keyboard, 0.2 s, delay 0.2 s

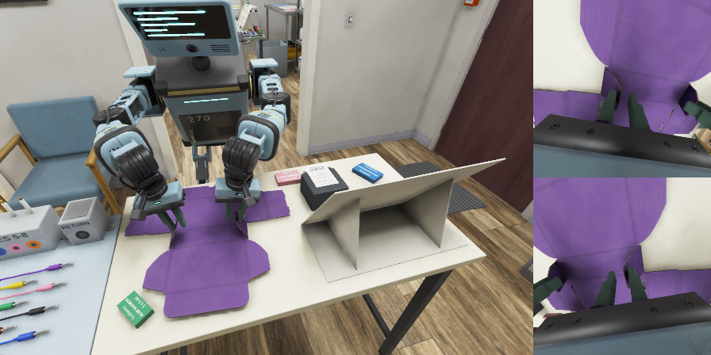R -258 543 484, 19 98 2, -97 19 -15, 22. L -103 544 508, -18 98 -2, -97 -18 -14, 22. Base. Camera 618, -2 62 78, 100 2 0

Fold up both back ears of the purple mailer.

R> d10 f19 w1 l2 x3 L> a8 f19 s1 j2 x2
